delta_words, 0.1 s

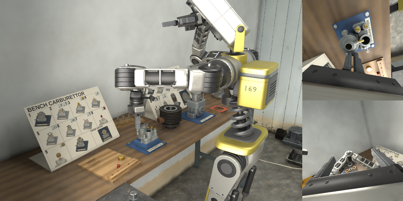R 96 60 1217, -80 7 -60, -59 15 80, 110. L -77 552 1217, 0 100 0, 27 0 -96, 7. Base. Camera 1482, -1 33 95, 100 2 0

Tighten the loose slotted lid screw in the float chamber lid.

R right 0 L down 1 cw 2 close 7 B500500500
